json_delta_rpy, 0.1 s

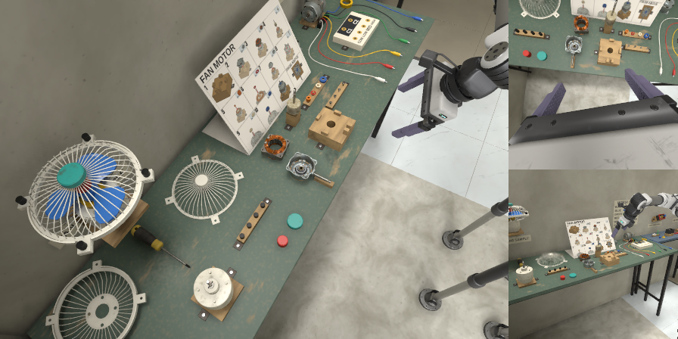R 610 182 299, 54 1 -84, 29 -94 18, 110. Base. Camera 595 762 913, 31 -39 -87, -84 -53 -6

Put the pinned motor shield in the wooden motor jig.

{"arm": {"position": {"x": 16.0, "y": -12.5, "z": -10.7}, "rotation": {"roll": 2.3, "pitch": -2.9, "yaw": -2.8}}}
